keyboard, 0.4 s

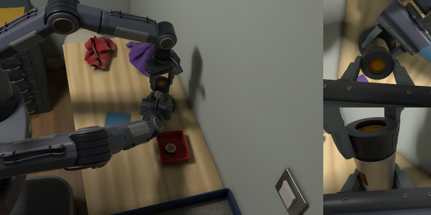R 50 1054 915, 18 34 92, 98 0 -20, 60. L 48 976 910, 0 100 0, -89 0 -45, 59. Base. Camera 1917, 4 77 63, 100 -5 0

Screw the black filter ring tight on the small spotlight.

R> x10 L> e51 x10
